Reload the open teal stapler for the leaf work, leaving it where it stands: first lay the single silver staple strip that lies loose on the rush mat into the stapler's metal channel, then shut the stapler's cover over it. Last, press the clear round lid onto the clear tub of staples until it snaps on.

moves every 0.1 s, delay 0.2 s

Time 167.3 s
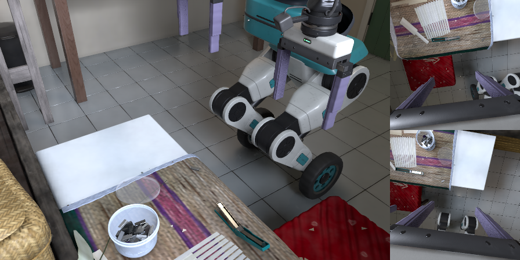C536 R498585462500600500446500584128e477529533 L553601404500600500446500584128e627521407

hold
R500503500 L500503500
R500509500e500509500 L500509500e500509500
R500518500e500518500 L500518500e500518500
R500523500e500523500 L500524500e500522500
R500525500e499523500 L500526500e499522500
R500524500e500522500 L500523500e500522500
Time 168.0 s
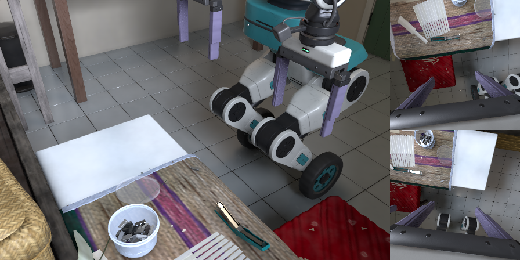C536 R498591462500600500446500584128e477533533 L553607404500600500446500584128e627525407

R500521500e500521500 L500521500e500522500
R500516500e501519500 L500517500e501521500
R500509500e501513500 L500509500e501515501
L500502500
R500500500
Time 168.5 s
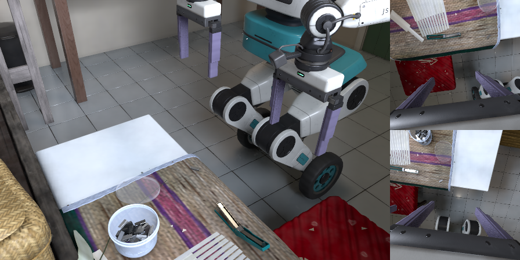C536 R498603462500600500446500584128e477546533 L553619404500600500446500584128e626537407

hold
hold
hold
hold
L501500498
L503500496500499500500
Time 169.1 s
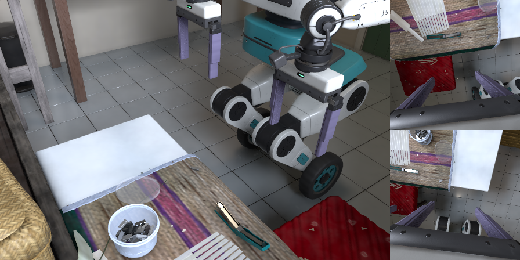C536 R498603462500600500446500584128e477547533 L553619404500600500446500584128e627539407

L506501494500498501500e507505501
L508502493500498501500e510505502
L509502491500498501500e511505503
L510503490501497501500e513509503
L511504490501497502500e513513503
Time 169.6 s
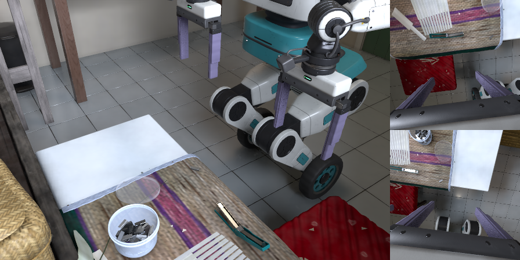C536 R498603462500600500446500584128e477547533 L555619401499600500444499583128e630540408

L511507491501497502500e513515503
L510509493502498502500e511518502
L509511495503498502500e511521502
L506513497503499502500e508523501
L502515499504501502500e506526500
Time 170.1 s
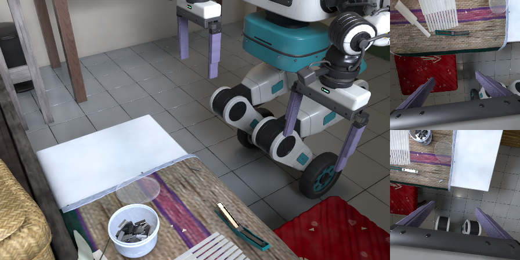C536 R498603462500600500446500584128e477547533 L561623396495600504440494580128e637549409

L499516502504502503500e502526501
Re500500500 L495517506504503503500e500528499
L489517508504505503500e496529498
L484518511504507503500e489529496
L477516513504510503500e483528494
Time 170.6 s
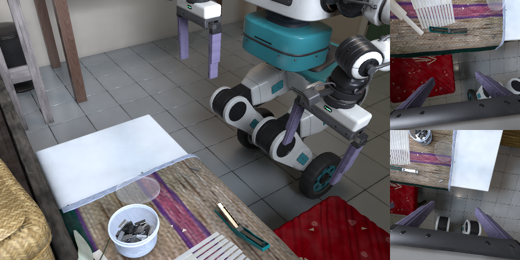C536 R498603462500600500446500584128e477546533 L560631397490599512443484581128e640563409

L475515515503511502500e478525493
L473511515502512502500e476521493
L470508516501513502500e473516492
L470505515499514501500e470513492
L470503515498515501500e469510493
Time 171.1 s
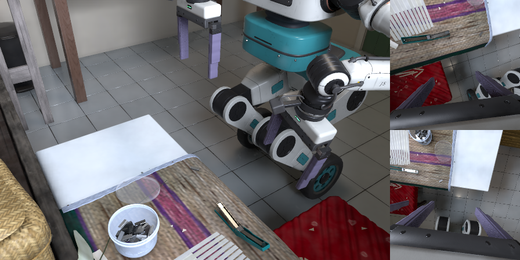C536 R498603462500600500446500584128e477546533 L547639405489597520462477589128e630578406

L471501514497514501500e468504493
L472498512496514500500e468499493
L475496510495514500500e469496494
L477495508494513499500e471496496
L480494505493512499500e473495497
